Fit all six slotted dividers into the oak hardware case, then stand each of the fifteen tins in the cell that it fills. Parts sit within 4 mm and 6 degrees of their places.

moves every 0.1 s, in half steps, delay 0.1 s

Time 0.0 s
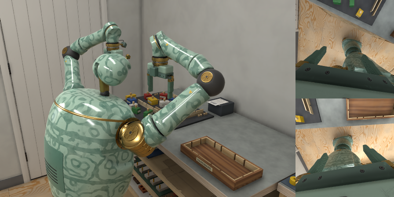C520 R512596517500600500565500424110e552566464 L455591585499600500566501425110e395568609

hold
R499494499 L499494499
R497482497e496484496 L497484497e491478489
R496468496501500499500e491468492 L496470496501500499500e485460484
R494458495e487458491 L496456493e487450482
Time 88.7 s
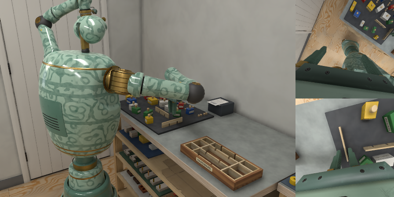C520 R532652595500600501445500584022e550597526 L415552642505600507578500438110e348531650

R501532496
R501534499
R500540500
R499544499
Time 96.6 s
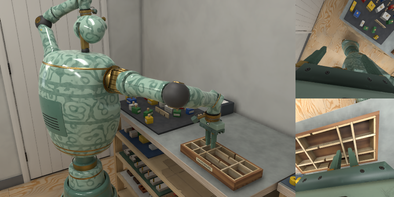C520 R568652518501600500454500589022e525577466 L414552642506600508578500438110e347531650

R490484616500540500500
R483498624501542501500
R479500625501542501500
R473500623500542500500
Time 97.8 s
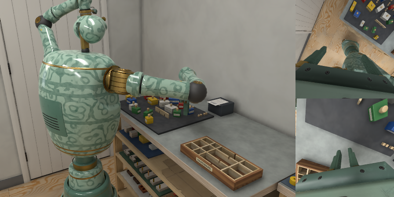C520 R548648594500600499545501589022e550593526 L415552642505600508578500438110e347531650

R432498603501542499500
R427498599501542499500
R426500595503540500500
R428502586503538500500
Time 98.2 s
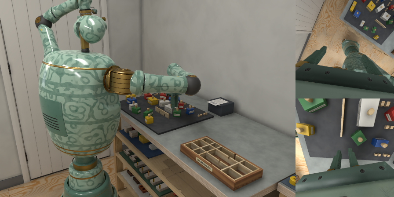C520 R531648620500600499573500568022e546592550 L415552642505600508578500438110e347531650

R437504570503532500500
R452506548503524500500
R470508529501516501500
R485508513
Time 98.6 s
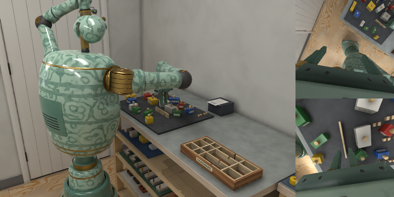C520 R520649631500600500584500554022e539591563 L415552642505600507578500438110e347531650

hold
hold
hold
R500498500
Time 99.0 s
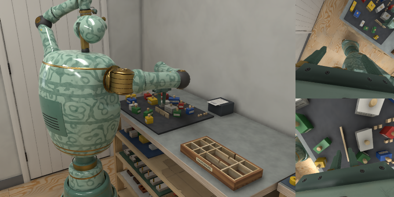C520 R519650632500600500585500552022e539592563 L415552642505600507578500438110e347531650

R500500500
R501512499501502499500
R503524497501504499500
R503530497
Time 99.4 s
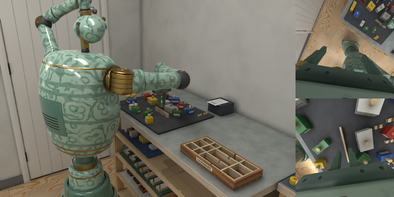C520 R520653632500600500586500551022e539593563 L415552642505600507578500438110e347531650

R501534499
R500540500
R499544499
R499530499
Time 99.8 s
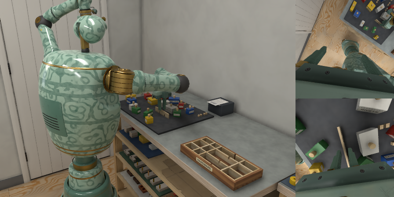C520 R520662632500600500586500551022e538599563 L415552642505600507578500438110e347531650

R500514500
hold
hold
R499498499500500500478
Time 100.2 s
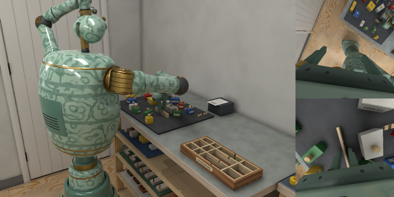C520 R520664632500600500586500551022e538600563 L415552642505600507578500438110e347531650

hold
hold
hold
R501498499
R501486499
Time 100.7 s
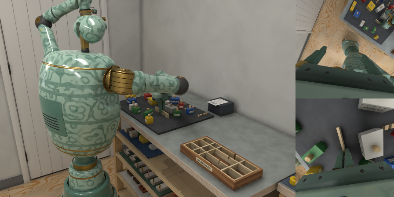C520 R520664632500600500586500551005e538600563 L415552642505600507578500438110e347531650

R500470500
R500450500
R500434500
R499438499
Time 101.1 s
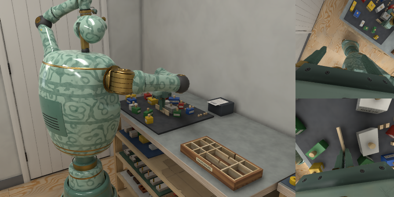C520 R520653632500600501586499551005e539594563 L415552642505600507578500438110e347531650

R499454499
R500476500
hold
hold
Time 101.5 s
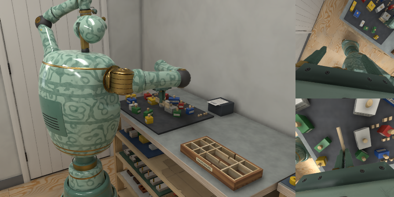C520 R520647632500600500586500551005e540590563 L415552642505600507578500438110e347531650

hold
R519488482500492500500
R543480463500484500500
R567484442500476500500
